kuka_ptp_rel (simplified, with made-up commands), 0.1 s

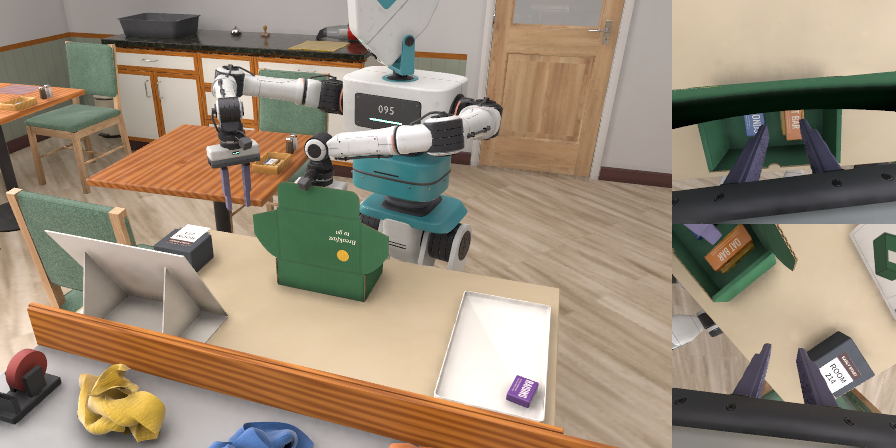R joints 107 52 -102 99 100 -90 -12, 471 -275 181, 0 0 -100, 84 -54 0, 40. L joints 99 6 -103 88 -81 78 -84, 430 -33 114, 1 -1 -100, 27 -96 1, 48. Torso joints 340. Base. Camera 1542 728 845, -75 -48 -45, -54 84 -1

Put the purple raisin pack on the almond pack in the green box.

R: PTP_REL {A1 -0.03, A2 0.11, A3 -0.01, A4 0.02, A5 -0.02, A6 0.05, A7 -0.08}
L: PTP_REL {A1 1.03, A2 4.85, A3 -0.69, A4 5.86, A5 -1.03, A6 -0.86, A7 6.12}
